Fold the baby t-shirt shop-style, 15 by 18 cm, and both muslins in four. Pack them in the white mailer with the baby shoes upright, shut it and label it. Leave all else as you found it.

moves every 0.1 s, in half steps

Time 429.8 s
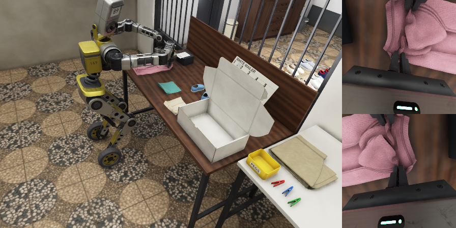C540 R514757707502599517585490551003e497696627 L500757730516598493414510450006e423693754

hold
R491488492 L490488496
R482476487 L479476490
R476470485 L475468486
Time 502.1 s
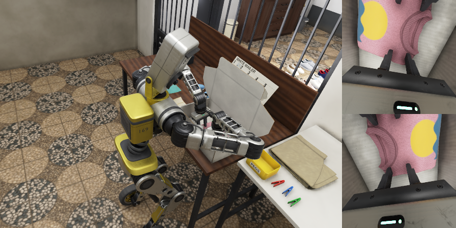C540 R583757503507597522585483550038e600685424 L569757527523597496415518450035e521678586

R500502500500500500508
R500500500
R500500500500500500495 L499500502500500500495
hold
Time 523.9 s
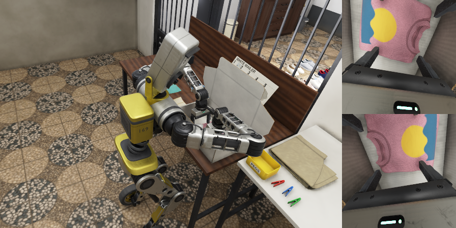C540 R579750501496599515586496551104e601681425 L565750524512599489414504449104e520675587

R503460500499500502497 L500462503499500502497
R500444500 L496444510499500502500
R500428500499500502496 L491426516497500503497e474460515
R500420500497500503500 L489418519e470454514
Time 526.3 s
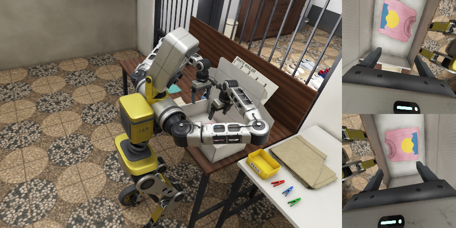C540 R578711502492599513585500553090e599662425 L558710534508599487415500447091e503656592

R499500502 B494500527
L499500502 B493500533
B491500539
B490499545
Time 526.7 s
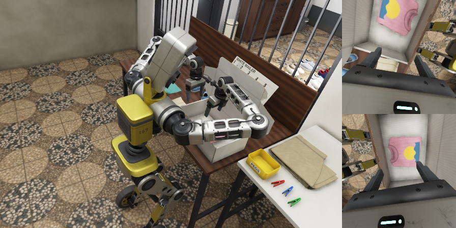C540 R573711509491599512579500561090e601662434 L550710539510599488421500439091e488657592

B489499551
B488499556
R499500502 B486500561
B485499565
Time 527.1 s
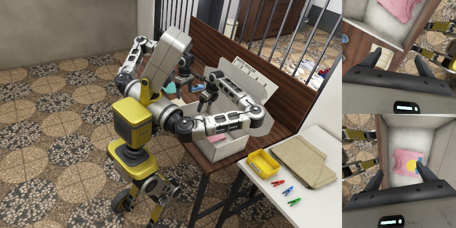C540 R561711520489599511568500573090e601662451 L533710545512599489432500426091e464657587

B485499569
L500500500 B484499573
R502500501 B483499577
L497500500 B482499579
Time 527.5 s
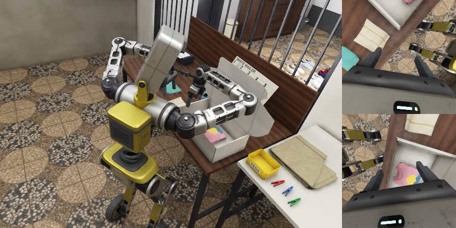C540 R546711530487599508553500585090e598662472 L514710549513599492448500415091e434657575

B482499581
R500500500 B482498582
B482498583
B482498583
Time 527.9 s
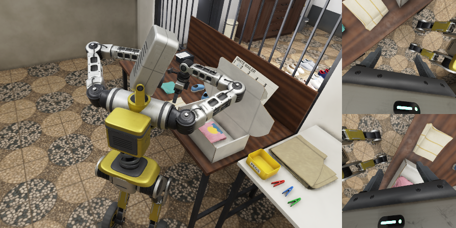C540 R524711537485599505530500595090e589662495 L488710548515599495471500404091e404657553

B482499583
B482499583
B482499581
B482499579
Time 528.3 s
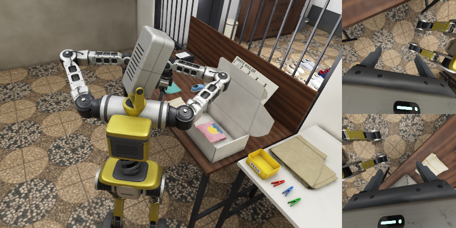C540 R497711539485599500502500600090e574662515 L460710540516599500499500400091e380657525

B483499577
B484499574
B485499570
B485499566
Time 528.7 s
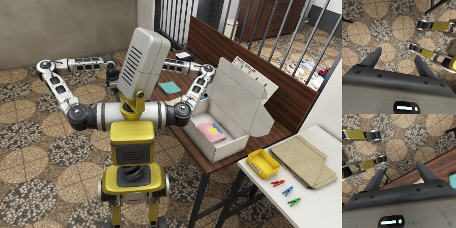C540 R479711536485599497481500598090e556662529 L442710529516599503519500402091e366657495

B486499562
B487499558
L502500501 B488499553
B490500547
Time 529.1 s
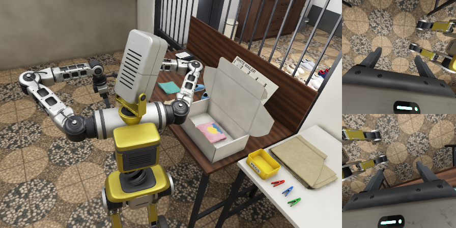C540 R463711530486599495464500593090e541662537 L428710516515599506537500407091e360657469

B491500540
R502500501 B493500534
B494499528
B495500522
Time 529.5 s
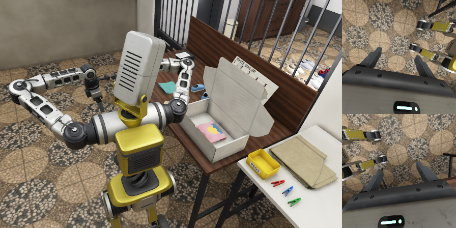C540 R453711524486599493452500588090e531662540 L420710506514599508548500413091e358657454

B496500515
R501500498 L502500501 B498500508
B502500502
B508500500
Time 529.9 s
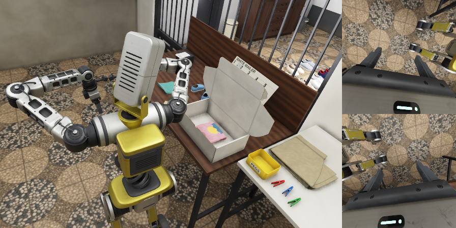C540 R451711522486599492449500586090e528662541 L418710503513599508551500414091e358657450

B517500500
B527500500
B536500500
B544500501
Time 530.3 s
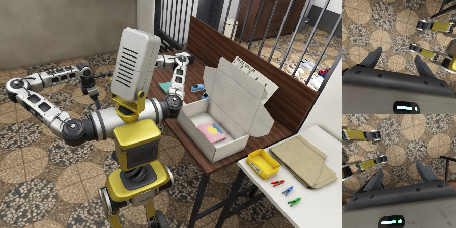C540 R445711532486599492449500586090e523662551 L413710513513599508551500414091e353657459

B550500501
B556500500
B561500500
B565500501
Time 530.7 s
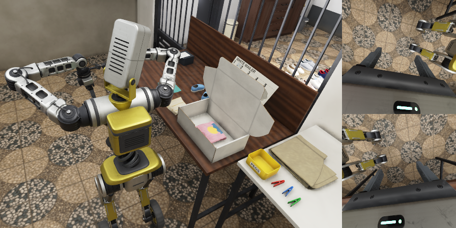C540 R436710550486599492449500586090e512662572 L403710531513599508551500414091e342657480

B567500501
B568500500
B568500500
B566500501
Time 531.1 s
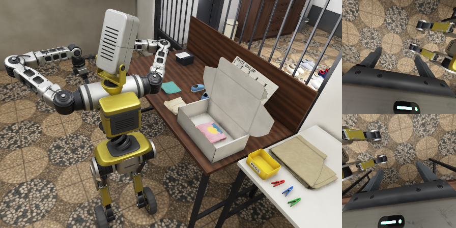C540 R419711580486599492449500586090e497662599 L387710561513599508551500414091e327657507

B562500501
B558500500
B552500500
B546500500
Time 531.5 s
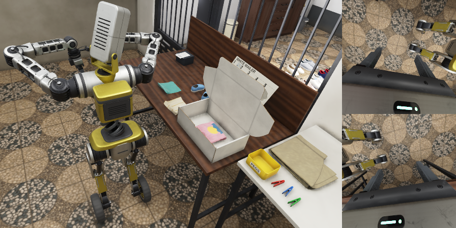C540 R407711603487599492449500586090e485662621 L375710583514599508551500414091e315657529

B538500500
B530500500
B521500501
B511500501
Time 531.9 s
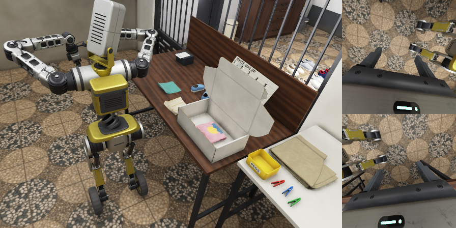C540 R400711615487599492449500586090e478662634 L368710596514599508551500414091e308657541

B503500499
R501498498 B501500494
B502500487
B505500480
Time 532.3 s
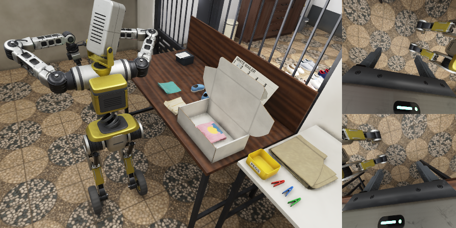C540 R401710616486599493450500587090e479662634 L369710597514599508550500413091e308657544

B507500474
B508500467
B509500461
R502500501 B510500455
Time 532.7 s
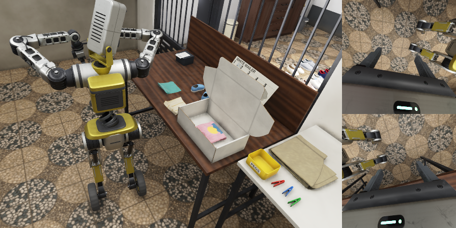C540 R409710621486599494459500591090e488662631 L374710606514599507541500409091e309657559

B512499449
L502500501500502500500 B513499443
B514499438
R501500498 B515499434
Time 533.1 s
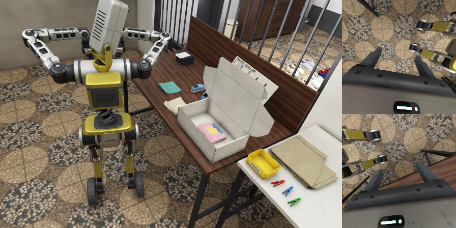C540 R421711627485599496473500596090e503662624 L385710617515599504527500404091e314657583

B516499430
B517499427
B517499424
B518499421
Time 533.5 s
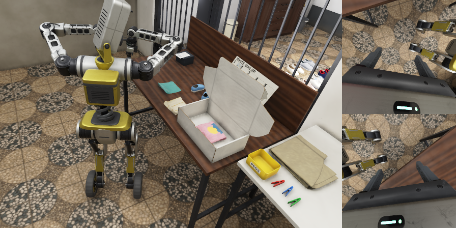C540 R441711632484599499494500600090e521662611 L403710630516599501505500400091e327657613

B518499419
B518498418
B519498417
L501500498 B519499416
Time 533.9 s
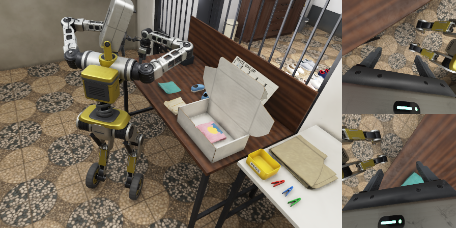C540 R467710632485599504522500597090e536662592 L430710640515599496477500403091e350657643

B519499417
R500500500 B518498418
B518498420
B518499422
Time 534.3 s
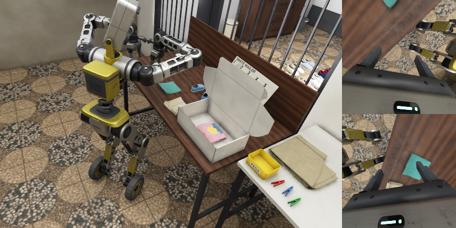C540 R490711626486599507546500589090e547662569 L456710643514599493453500412091e379657665

B517499424
B516499427
B516499431
B515499436
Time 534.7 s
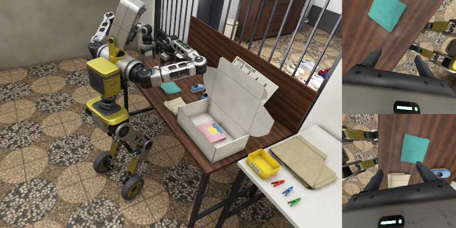C540 R506711617488599510563500578090e551662548 L477710640512599490437500423091e409657679

B513499441
B512500446
B511500451
R499500502 L499500502 B510500456
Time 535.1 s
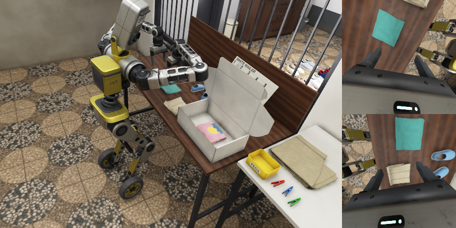C540 R519711607490599512576500565090e551662532 L494710635510599488424500435091e433657685

B509499463
B507499469
B505500476
L499500502 B504500483
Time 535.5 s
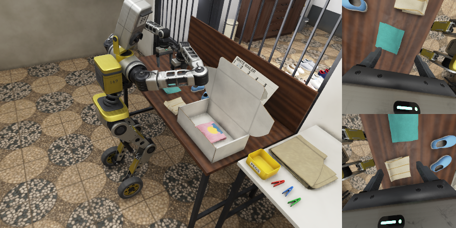C540 R526711599491599513583500556090e549662522 L505710630509599487417500444091e447657686

R499500502 L497500503500498500500 B503500490
hold
hold
R497504503500500500489 L499504502500500500489
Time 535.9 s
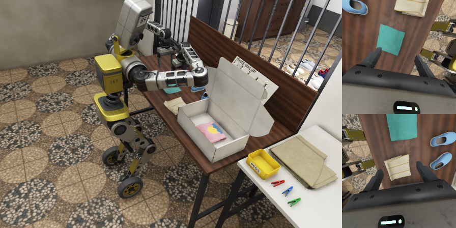C540 R527711598492599513584500555090e549662521 L506710629509599487417500445091e450657687

R485528514 L492528506
R472556529500502500490 L484556515500502500489
R466568536 L480568520
R466568536500502500489 L481568518500502500489
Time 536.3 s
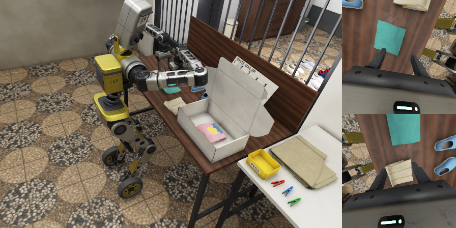C540 R522721603492599513584500554069e550666528 L503720632508599487416500446068e447662689

R464568535 L483568517500502500500
R466566536500502500489e498524551 L481568518500504500490e485528511
R466566536500504500500e495524554 L481568518
R467566535502504501489e494528550 L481566518500502500489
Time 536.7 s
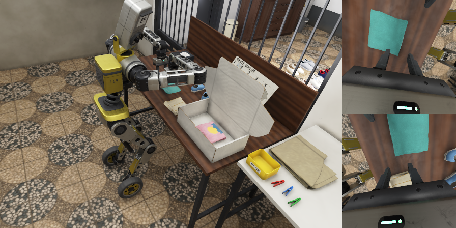C540 R515734610492599513585500553047e550672540 L500734635508599487415500447047e443669692

R467566535e492538549 L481566518500502500500
R468564533e491536547 L483564517
R480554520 L488554511
R492540506 L496540505
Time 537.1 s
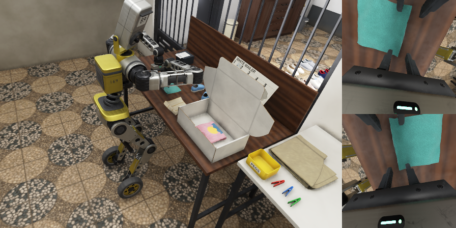C540 R508749617492599513586500552036e548679549 L496749639508599486414500448036e440676694

R500534500 L502532501
R501534498 L500534500
R500532500 L500534500
R500530500 L500530500
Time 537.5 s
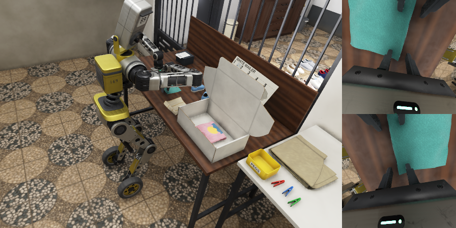C540 R508757617492599514586500552036e548684550 L496757639508599487414500448036e441680693

R500520500 L500518500
hold
hold
R500500500500500500493 L500500500500502500493
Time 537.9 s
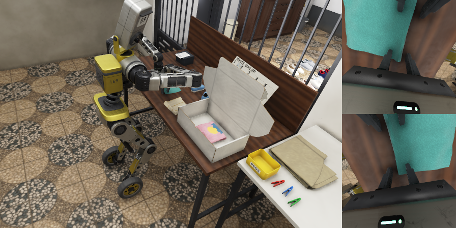C540 R508759617492599514586500552036e547685550 L496759639508599487414500448036e442681693

hold
L500500500500500500500
R500500500500500500493 L501500498500498500492
hold
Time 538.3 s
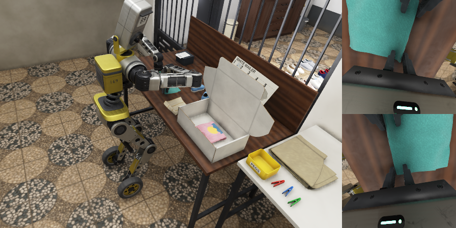C540 R508759617492599514586500552022e547685550 L496759639508599487414500448021e442681693

L500500500
R500500500500500500492 L499500502500502500492
hold
L500500500500500500500
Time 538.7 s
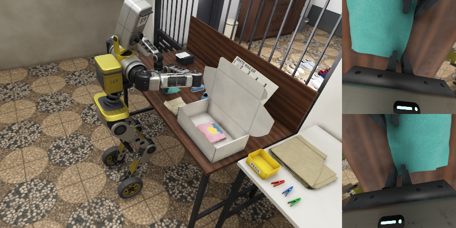C540 R508759617492599514586500552014e547685550 L496759639508599487414500449013e442681693

R503500500500500500494 L500500500500498500495
hold
R500502500
R500502500498502499495 L500502500500500500495
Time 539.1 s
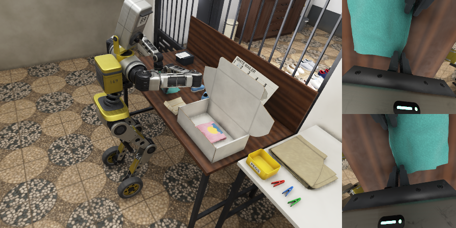C540 R508759617492599514586500552007e548685550 L496759639508599487414500448007e442681693

hold
hold
hold
R500502500 L502498501
R504488501 L505482504
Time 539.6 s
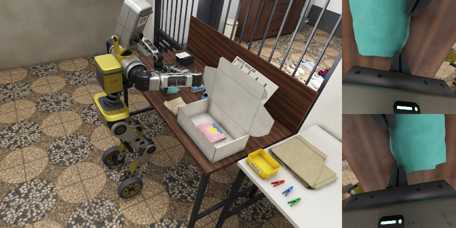C540 R508758618492599514586500551002e547685550 L496759639508599487414500448003e442681693

R509470502 L509466505
R512460505 L509458505
R512458505 L509458508e497472500
R512458505 L509458508
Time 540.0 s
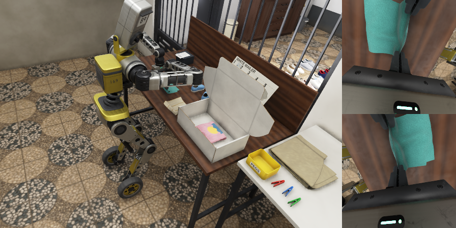C540 R510749619492599514586500551002e548681549 L498749641508599487414500448003e441676693

R512462505 L510462506
R507476504500500500500 L506478505
L502492501
hold
hold
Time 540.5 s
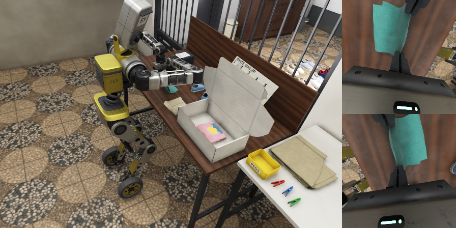C540 R512745619492599514586500551002e548678549 L499745641508599487414500448003e441674693

hold
R506480502 L505478504501500498500
R512458505501500498500 L509456508
R515448507501500496500 L512448508503500497500
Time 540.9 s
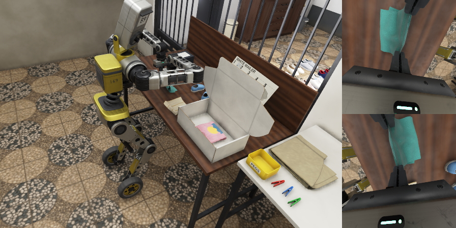C540 R513739620493599515586499551002e548676548 L500739642509599487414501448003e440672693

R513448506501500496500e497466500 L512450508503500497500
R513448506501500496500e497462497 L513448509
R515450507 L511448509501500498500
R515450507501500498500 L511450509503500497500e494472498
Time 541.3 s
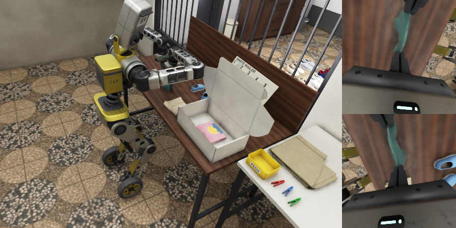C540 R516728622495599516586496551002e548669548 L503728644511599488414504449003e439667693

R514450502501500496500 L512450505503500497500
R516448482501500496500 L513448485503500497500
R516446461 L516446463
R518446449500500497500 L516444451501500498500
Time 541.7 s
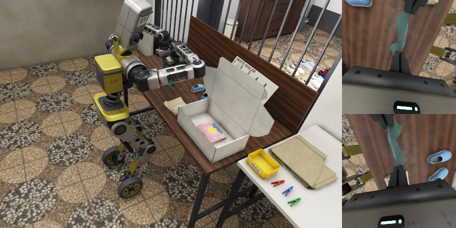C540 R519718619497599517586494551002e548664543 L506718640513599490414506449003e442661691

R516446448501500496500 L516444451501500498500
R515446449 L515444452503500497500
R516446451500500497500 L515444452e532462472
R518446449 L515446449501500498500e530458468
